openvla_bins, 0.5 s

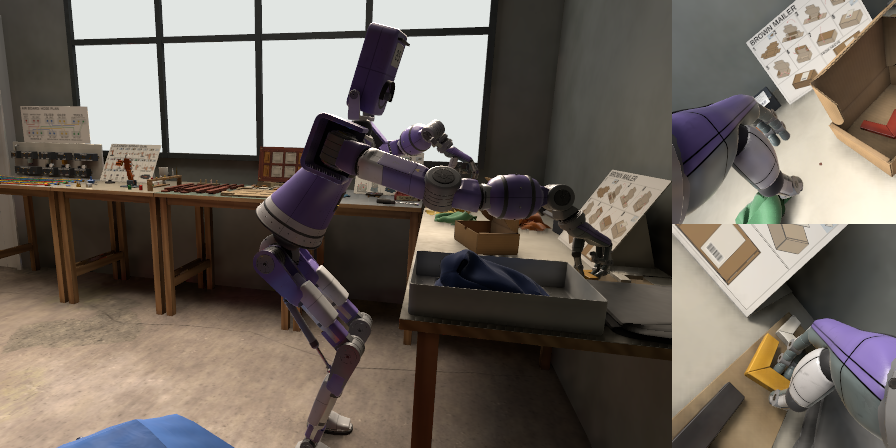R 664 127 1158, -2 100 6, 100 2 0, 22, tips 15 26 125, 24 62 126, 6 64 126, -10 40 66. L 481 -162 1684, 6 98 18, -97 2 23, 52, tips 15 -13 124, 23 -80 126, 6 -80 125, -10 -41 66. Base. Camera 1165, 2 -98 -20

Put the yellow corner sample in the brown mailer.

128 127 128 128 128 128 11 130 145 123 127 123 126 127 120 125 128 128 124 128 128 128 128 128 128 139 128 128 128 128 128 128 128 128 128 128 128 128 128 128 128
